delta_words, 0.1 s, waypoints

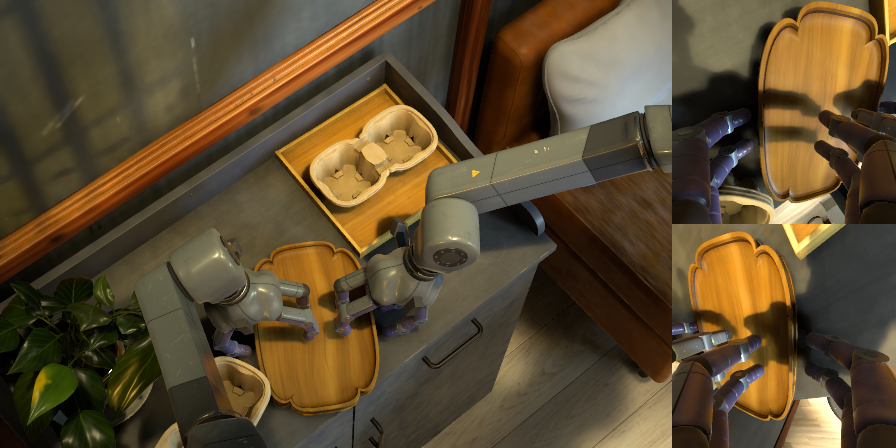R 46 1599 688, -42 91 -6, 90 42 14, 55, tips 22 -37 176, 22 37 176, -22 37 176, -22 -37 176. L -98 1599 666, 28 96 5, 95 -29 15, 85, tips 22 53 176, 22 -51 176, -22 -51 176, -22 52 176. Camera 2431, 0 88 47, 100 0 0

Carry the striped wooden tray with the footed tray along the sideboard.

R down 1 ccw 1 open 1t500501500i500501500m500501500r500501500 L down 1 away 1 tipaway 0 open 1i500499501m500499501r500500500
